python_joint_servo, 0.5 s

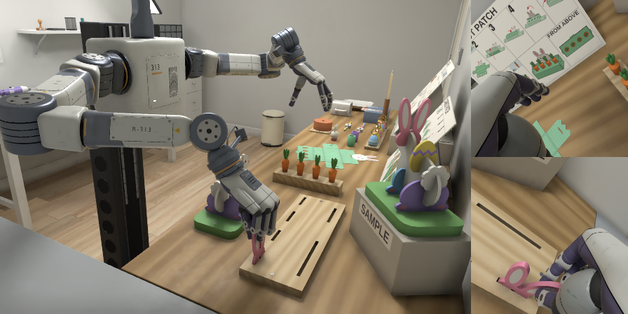R joints 77 62 -81 97 60 -58 41, 621 -338 84, 0 0 -100, 100 0 0, 0, tips 15 36 124, 17 52 125, 6 44 73, -10 40 65, -22 39 58. L joints 82 57 -63 118 64 -90 56, 536 230 229, 0 0 -100, -100 0 0, 96, tips 15 12 123, 21 -106 124, 4 -106 125, -13 -107 122, -28 -104 102. Torso joints 632. Camera 855 -882 471, -44 83 -36, 88 47 3
right.servo_j([1.337, 1.086, -1.418, 1.692, 1.043, -1.014, 0.724])
right.gripper.move(0.000)
right.move_thumb(0.015, 0.036, 0.124)
right.move_index(0.017, 0.052, 0.125)
right.move_middle(0.006, 0.044, 0.073)
right.move_ring(-0.010, 0.040, 0.065)
right.move_little(-0.022, 0.039, 0.058)
left.servo_j([1.431, 0.991, -1.100, 2.064, 1.116, -1.570, 0.974])
left.gripper.move(0.096)
left.move_thumb(0.015, 0.012, 0.123)
left.move_index(0.021, -0.106, 0.124)
left.move_middle(0.004, -0.106, 0.125)
left.move_ring(-0.013, -0.107, 0.122)
left.move_little(-0.028, -0.104, 0.102)
torso.move(0.632)

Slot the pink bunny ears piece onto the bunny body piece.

right.servo_j([1.369, 1.093, -1.398, 1.705, 1.083, -1.052, 0.688])
right.move_thumb(0.016, 0.049, 0.120)
right.move_index(0.018, 0.041, 0.121)
right.move_middle(0.006, 0.044, 0.067)
right.move_ring(-0.009, 0.040, 0.060)
right.move_little(-0.020, 0.040, 0.054)
left.servo_j([1.431, 0.992, -1.100, 2.065, 1.117, -1.570, 0.974])
